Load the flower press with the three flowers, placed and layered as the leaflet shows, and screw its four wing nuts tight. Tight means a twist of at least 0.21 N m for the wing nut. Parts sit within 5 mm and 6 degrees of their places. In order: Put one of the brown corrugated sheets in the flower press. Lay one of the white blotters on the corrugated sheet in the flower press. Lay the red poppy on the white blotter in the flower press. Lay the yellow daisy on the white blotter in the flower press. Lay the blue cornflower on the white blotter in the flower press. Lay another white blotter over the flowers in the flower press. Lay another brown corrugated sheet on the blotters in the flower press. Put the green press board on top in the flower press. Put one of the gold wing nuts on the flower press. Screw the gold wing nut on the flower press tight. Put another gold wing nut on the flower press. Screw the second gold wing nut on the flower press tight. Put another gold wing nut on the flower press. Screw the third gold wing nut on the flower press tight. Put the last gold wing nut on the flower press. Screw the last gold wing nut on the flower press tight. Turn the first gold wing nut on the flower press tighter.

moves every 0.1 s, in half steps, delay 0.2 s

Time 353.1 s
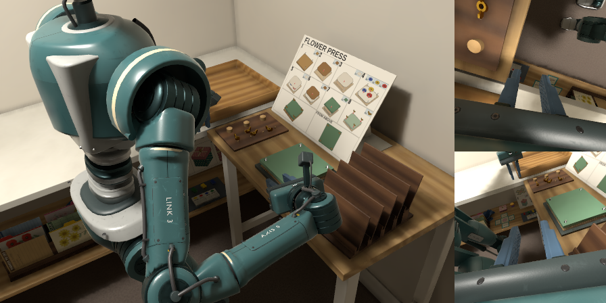C536 R511649425471538588595500532032e462628340 L459680535500600501418500443030e389610560

B527473499
B523477500
B516483500
B510490500
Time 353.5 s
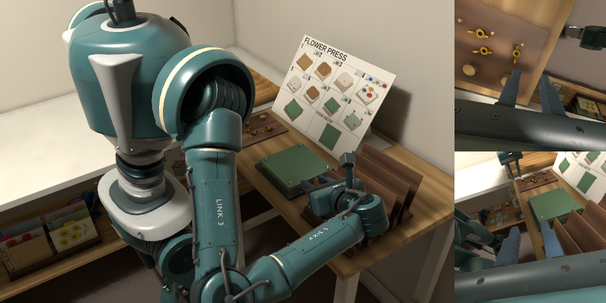C536 R530649422471538588595500532032e480628338 L478680532500600501418500443030e409610557

L498500501
hold
hold
hold
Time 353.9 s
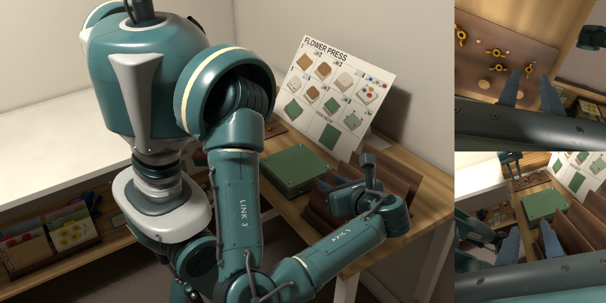C536 R537649421471538588595500532032e488628337 L485680531500600501418500443030e416610556

hold
hold
hold
L501516502500500500479
